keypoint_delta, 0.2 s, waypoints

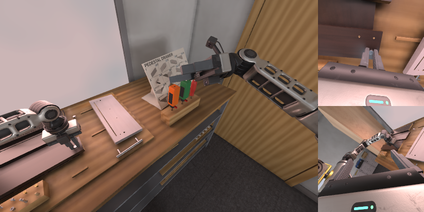R 54 161 312, -96 8 -25, -15 64 76, 110. L -373 485 289, 0 100 0, 84 0 54, 12. Base. Camera 541, 0 66 75, 100 0 0

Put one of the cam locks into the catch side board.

R500500500500497497499503504 L500502500490500494510500506 B500500500
